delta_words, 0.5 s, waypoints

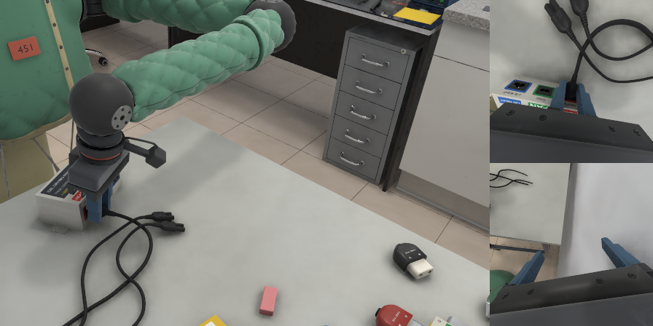R -656 315 468, 42 73 -53, -38 -39 -84, 110. L -210 537 607, -14 99 6, -25 2 -97, 21. Camera 572, 4 58 82, 100 -6 0

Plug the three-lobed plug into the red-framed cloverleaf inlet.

R right 0 tipaway 0 L right 2 up 6 tipright 1 open 17
